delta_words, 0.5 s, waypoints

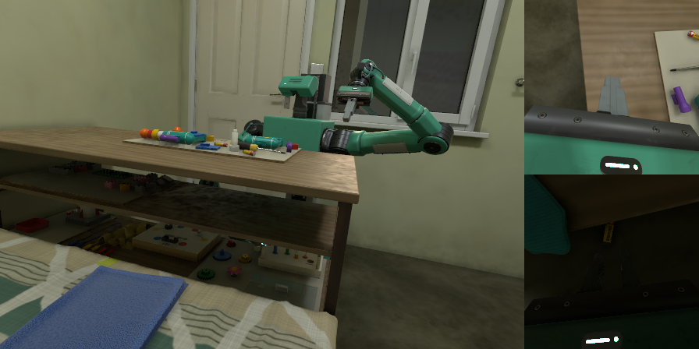R -66 852 1181, -16 89 -42, -94 -2 34, 24. L 284 9 971, -33 77 -54, -85 0 53, 0. Camera 921, 2 23 97, 100 -8 0

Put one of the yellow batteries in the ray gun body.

R left 6 down 58 near 27 tipnear 10 tipleft 4 L right 0 tipaway 0
